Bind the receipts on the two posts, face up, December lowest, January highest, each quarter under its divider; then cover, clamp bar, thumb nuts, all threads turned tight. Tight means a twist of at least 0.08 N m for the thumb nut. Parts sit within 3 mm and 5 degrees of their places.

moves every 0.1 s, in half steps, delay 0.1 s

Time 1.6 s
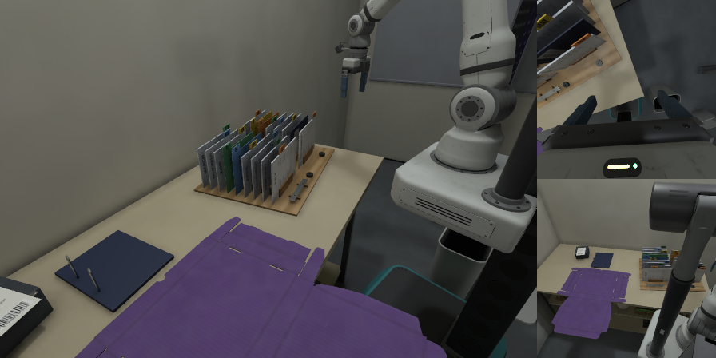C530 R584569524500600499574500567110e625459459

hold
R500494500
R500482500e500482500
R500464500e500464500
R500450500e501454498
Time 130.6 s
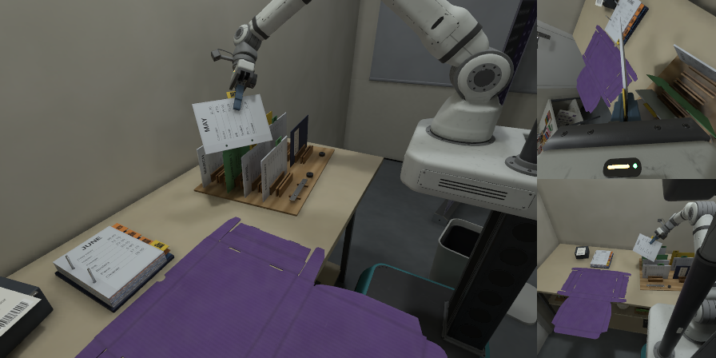C530 R477561453484573434467559574003e562471463

R429520411477526496500
R429520411477526496500
R430520413479526497500
R429522414479526497500
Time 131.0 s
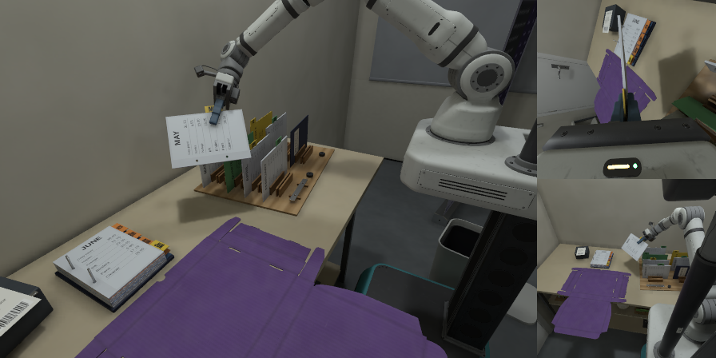C530 R463565434475563427484572568003e554479456

R428524416477526499500
R428524416479526500500
R428524416479526503500
R429524414479526503500
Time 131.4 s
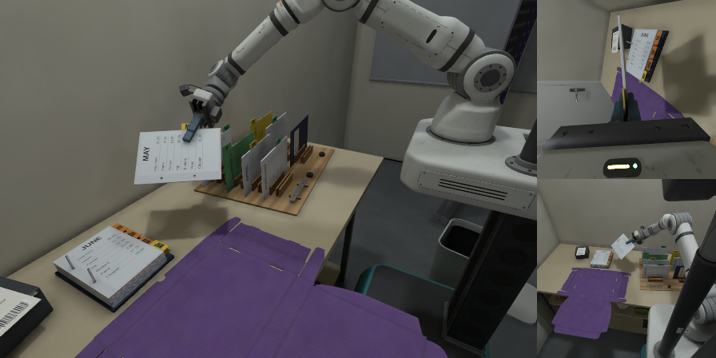C530 R448570416463553424497581558003e547488449

R429526417479524503500
R428526419479524503500
R429528420480524504500
R431534421479524506500
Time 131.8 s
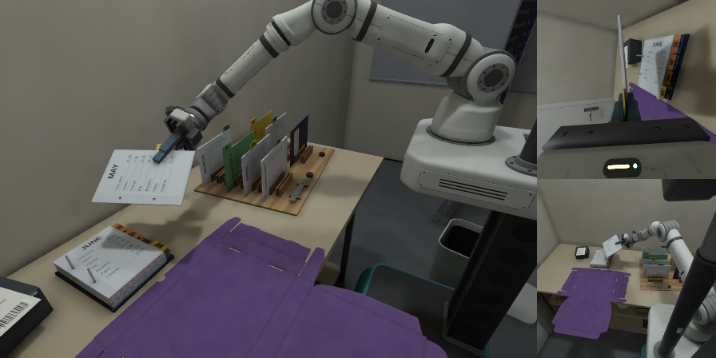C530 R434576398449541424506589545003e541499439

R434542424478526507500
R439556433478528507500
R448570447478530510500
R462584464480528511500
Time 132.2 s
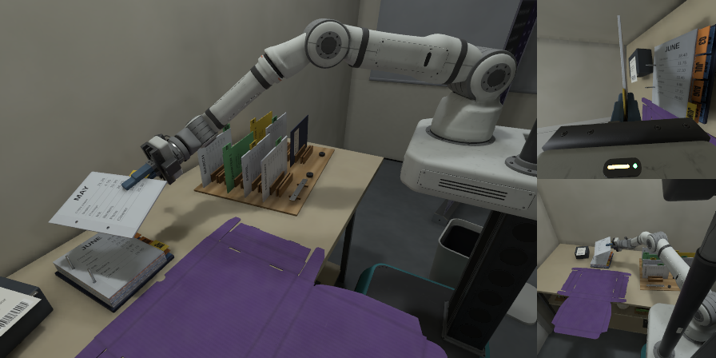C530 R420585382435528429510595529003e536517428

R475588480481526510500
R487572494485520508500
R494552500490514505500
R499528504496508505500
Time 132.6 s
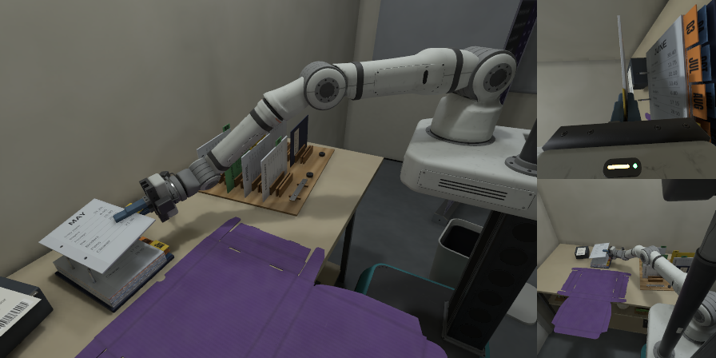C530 R415601376422515439508599515003e535538422

R499514504
R500504503499502502500
hold
R500500500
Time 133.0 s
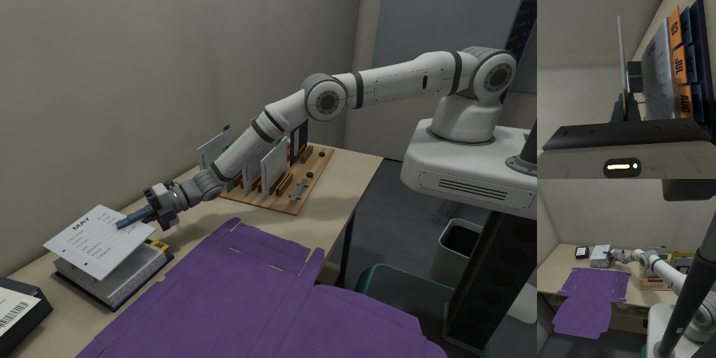C530 R414606376420513441507599512003e536543421

hold
hold
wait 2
R502500501
R503504500
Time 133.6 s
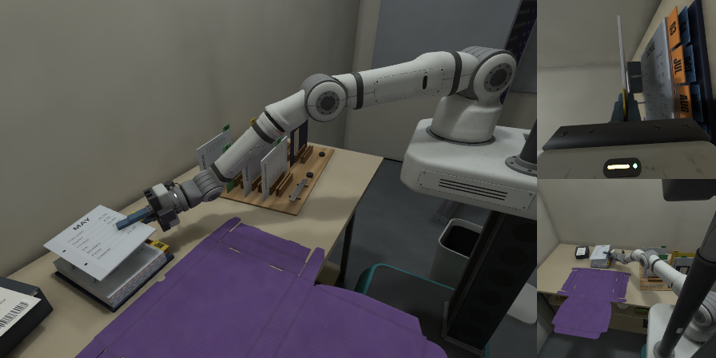C530 R414606376420513442507599512003e536543421

R501508498
R501508498
R500510500
R500510500
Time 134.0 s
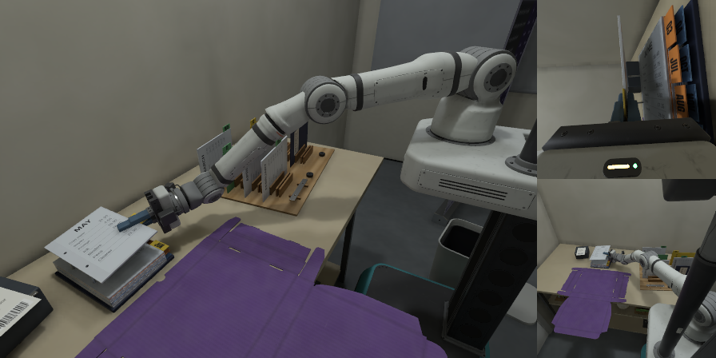C530 R414607376420513442507599512003e536544421

R500512500
R502512501
hold
hold
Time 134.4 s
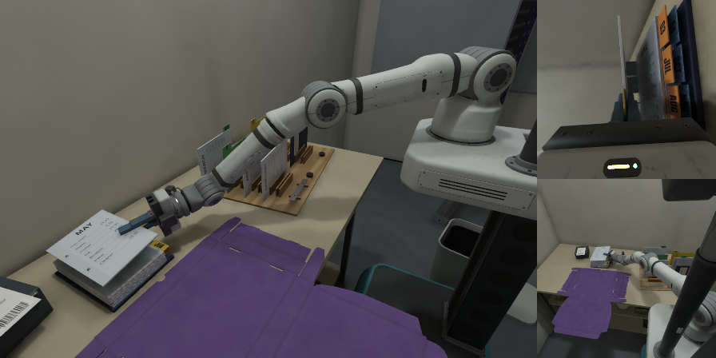C530 R414610376420513441507599512003e536547421

hold
R500510500504500498500
R500522500508500497500
R500526500510500495500
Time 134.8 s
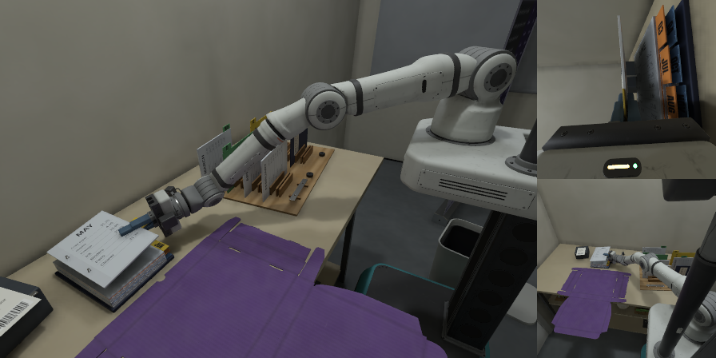C530 R414611376420514441507599514003e536548421

R500520500508500497514
R499510502504502498500
hold
hold
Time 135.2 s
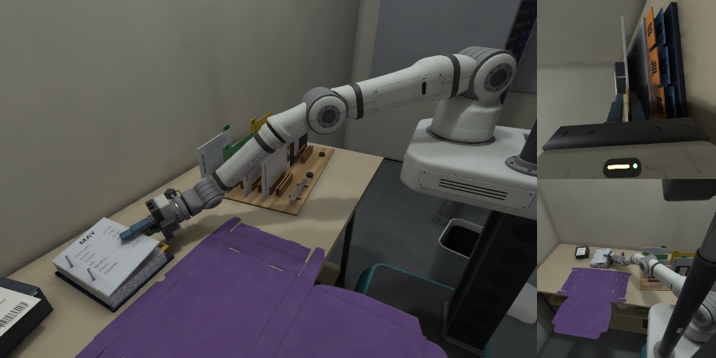C530 R414615376420518442510598518017e537551421

R506498500
R532500509
R562500520
R589498532
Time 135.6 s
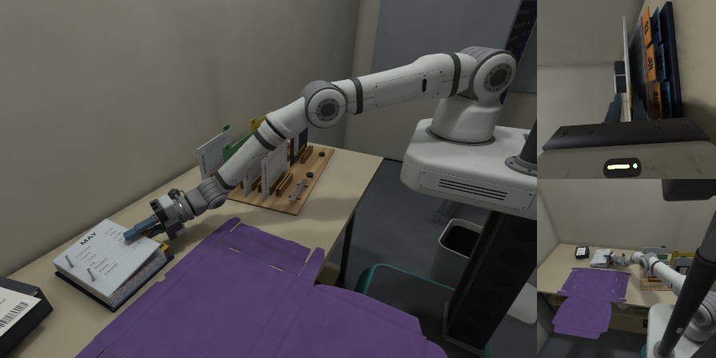C530 R418615377420518443510598518018e536547421

R597498534
R577494527
R549488516503496500500
R524464505509490502500
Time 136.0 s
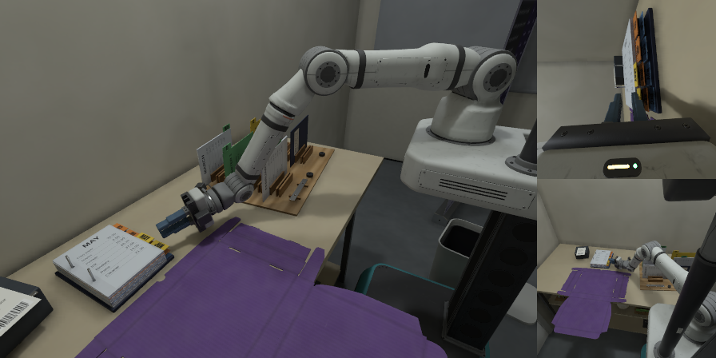C530 R435614384420518443509598518017e535528423

R510438501517484504500
R506414500523478507500
R509410502527474508500
R518420519529472509500
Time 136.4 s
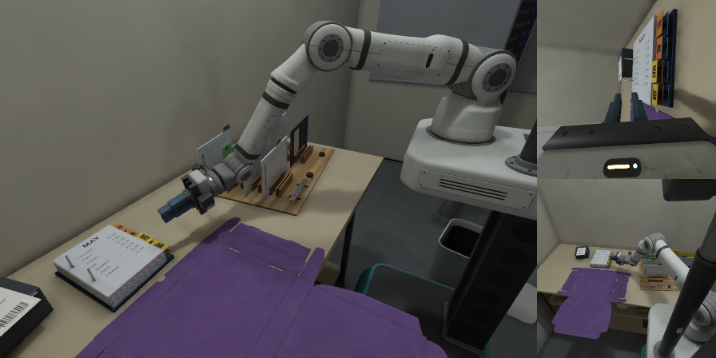C530 R438601384427523436503595531017e537515426

R529436536529472509500
R542452558527472508500
R550466570527472508500
R556474576529472509500
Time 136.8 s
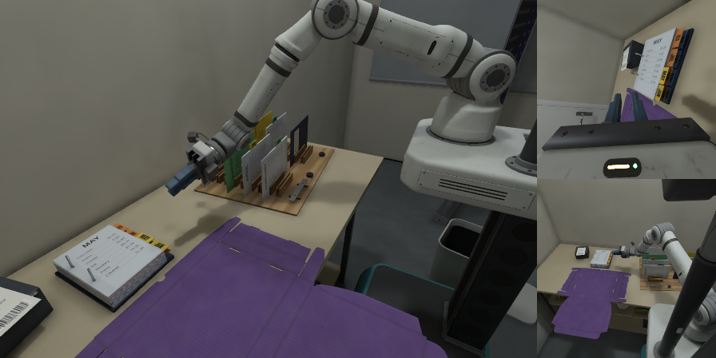C530 R445588393438532428489586549017e541500433

R555478574529472509500
R553482573529472509500
R553484573527472508500
R552486572527472508500
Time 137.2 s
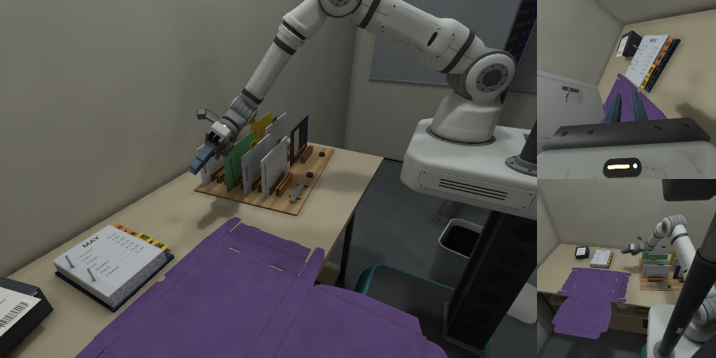C530 R456584408450543425472574562017e545489444

R550486570529472509500
R549490569530474508500
R547492568530474508500
R547492568527472508500
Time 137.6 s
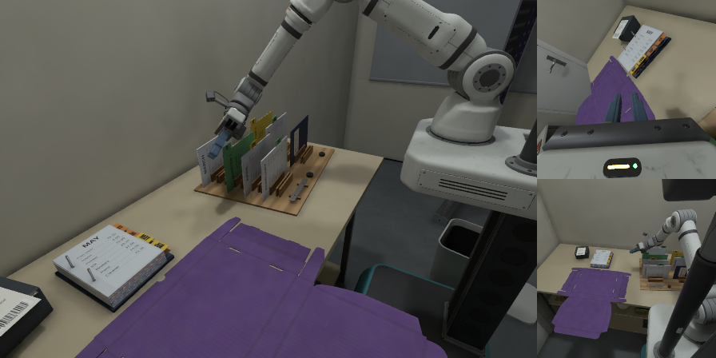C530 R466581423461556427455558568017e551482452

R544494568527472508500
R546496566529472509500
R544496565529472509500
R544496565530474508500
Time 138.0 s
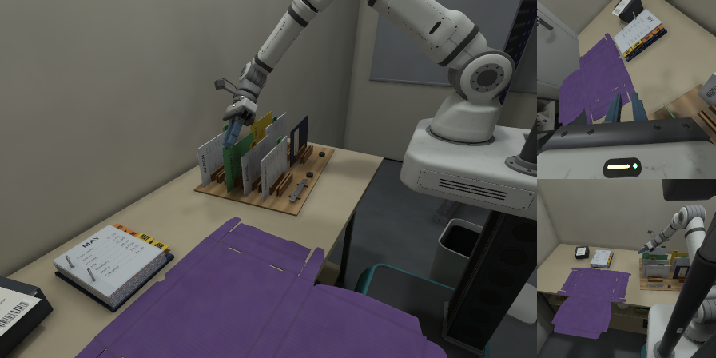C530 R475580437470567432438540567017e556476457

R543498564529474507500
R543500564527474508500
R541500562529472509500
R540500564529474509500
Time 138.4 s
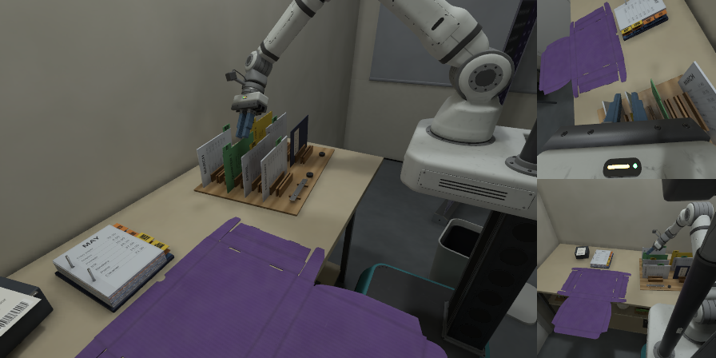C530 R484580450477578442424523560017e561471461

R541502562530474508500
R540504561527474508500
R535508554526476507500
R524516542522482506500
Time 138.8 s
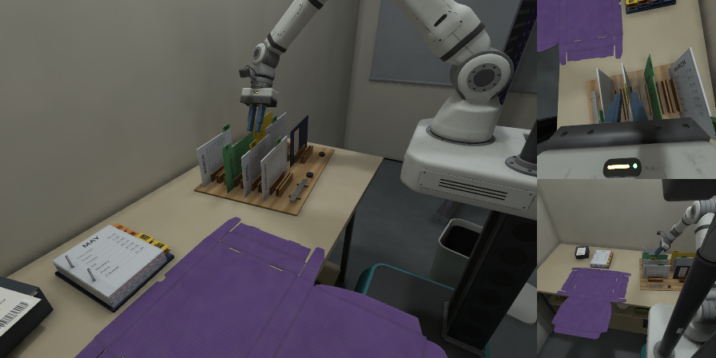C530 R492580463482587454412506548017e566467463

R516524527516486503500
R508518512
hold
hold
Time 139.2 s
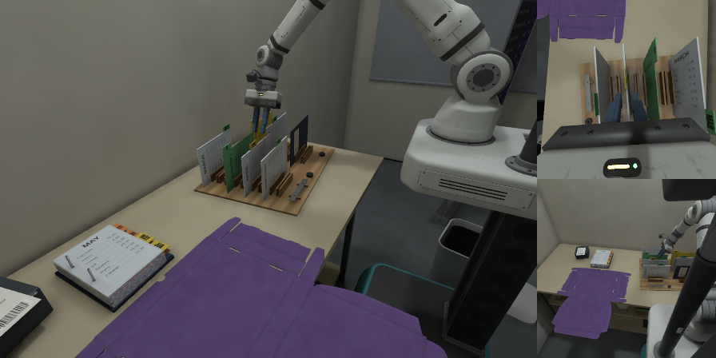C530 R495584468483591461409500540017e567467464

hold
hold
R500526500
R501550498
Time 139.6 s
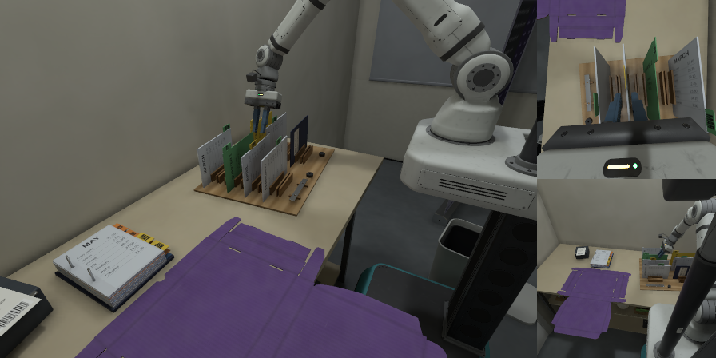C530 R495584468483591461409500541017e567467464

R500568500500500500500
R500568500
R500558500
R500542500
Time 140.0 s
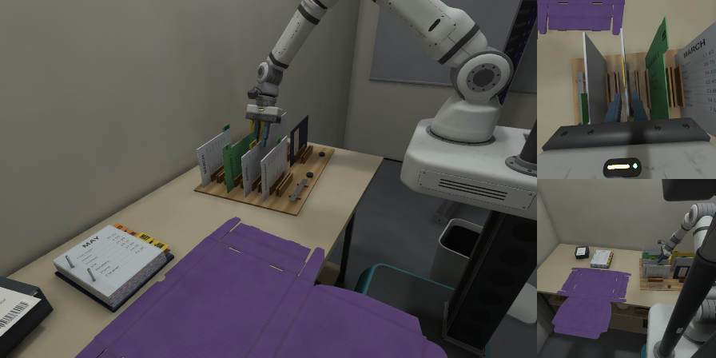C530 R495598468483591461409501541017e562473466

R500522500
hold
hold
R500500500500500500483
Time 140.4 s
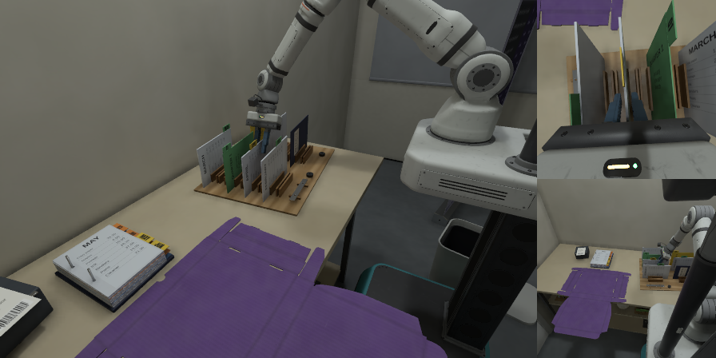C530 R495602468483591461409500541017e559477467

R500500500
hold
hold
hold
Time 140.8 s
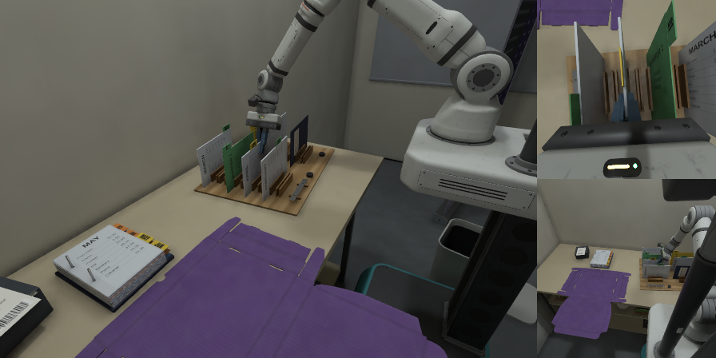C530 R495602468483591461409500541004e559477467

hold
R500494500
R500470500
R501438498
R497410492498504499500
